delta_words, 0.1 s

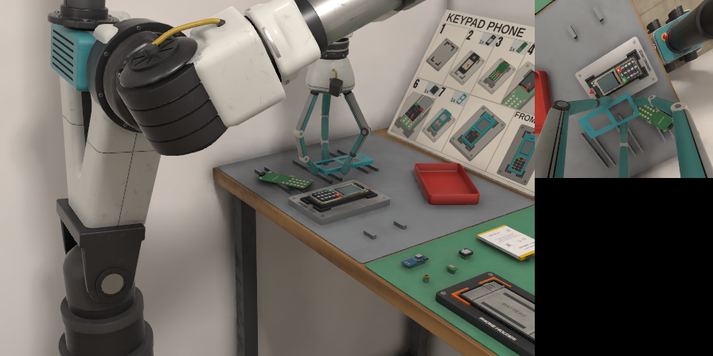R 105 485 1204, 0 100 0, -88 0 47, 47, tips 0 -32 198, 23 14 198, -28 16 199. Camera 537, 0 39 92, 100 1 0

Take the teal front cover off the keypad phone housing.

R right 7 down 12 away 60 tipaway 0 close 15t500517496i486490495m521483493
